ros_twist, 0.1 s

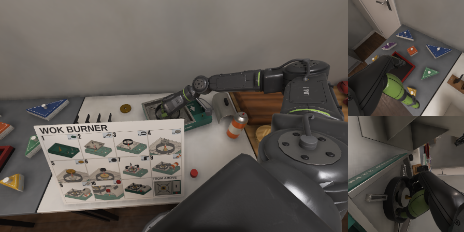R 484 -298 62, 54 1 -84, -1 100 0, 43, tips 15 7 124, 14 86 125, 6 44 70, -10 40 62, -22 40 55. L 615 330 321, -4 -41 -91, -84 -48 25, 96, tips 15 12 123, 21 -106 124, 4 -106 125, -13 -107 122, -28 -104 102. Base. Head -36 51. Camera 86 -45 614, 51 -37 -78, -59 -81 0

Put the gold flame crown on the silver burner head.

right_twist: {linear: {x: 0.010, y: 0.006, z: 0.099}, angular: {x: 0.00, y: 0.01, z: -0.04}}
right_gripper: {position: 0.041}
right_thumb: {thumb_x: 0.000, thumb_y: 0.000, thumb_z: 0.000}
right_index: {index_x: 0.000, index_y: 0.000, index_z: 0.000}
right_middle: {middle_x: 0.000, middle_y: 0.000, middle_z: 0.000}
right_ring: {ring_x: 0.000, ring_y: 0.000, ring_z: 0.000}
right_little: {little_x: -0.002, little_y: -0.001, little_z: 0.012}
left_twist: {linear: {x: 0.000, y: 0.000, z: 0.000}, angular: {x: 0.00, y: 0.00, z: 0.00}}
left_gripper: {position: 0.096}
left_thumb: {thumb_x: 0.000, thumb_y: 0.000, thumb_z: 0.000}
left_index: {index_x: 0.000, index_y: 0.000, index_z: 0.000}
left_middle: {middle_x: 0.000, middle_y: 0.000, middle_z: 0.000}
left_ring: {ring_x: 0.000, ring_y: 0.000, ring_z: 0.000}
left_little: {little_x: 0.000, little_y: 0.000, little_z: 0.000}
cmd_vel: {linear: {x: 0.000, y: 0.000}, angular: {z: 0.00}}
head: {pan: 0.00, tilt: 0.00}
